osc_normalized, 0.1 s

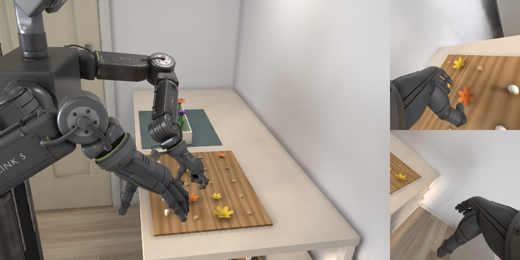R 360 -441 286, 0 0 -100, 100 0 0, 81, tips 13 -10 103, 18 89 104, 3 90 105, -11 90 102, -24 88 86. L 463 -39 52, -1 1 -100, -92 38 1, 30, tips 13 -10 91, 13 -68 92, 5 -37 62, -8 -33 55, -18 -33 49. Base. Camera 376 -924 661, 9 90 -42, 100 -8 4

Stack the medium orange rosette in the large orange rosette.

[0.000, 0.000, 0.000, 0.000, 0.000, 0.000, -1.00, 0.000, 0.000, 0.000, 0.000, 0.000, 0.000, 0.000, 0.000, 0.000, 0.000, 0.000, 0.000, 0.000, 0.000, 0.000, 0.000, 0.000, 0.000, 0.000, 0.000, 0.000, 0.25, 0.000, 0.000, 0.000, 0.000, 0.000, 0.000, 0.000, 0.000, 0.000, 0.000, 0.000, 0.000, 0.000, 0.000, 0.000, 0.000, 0.000, 0.000]
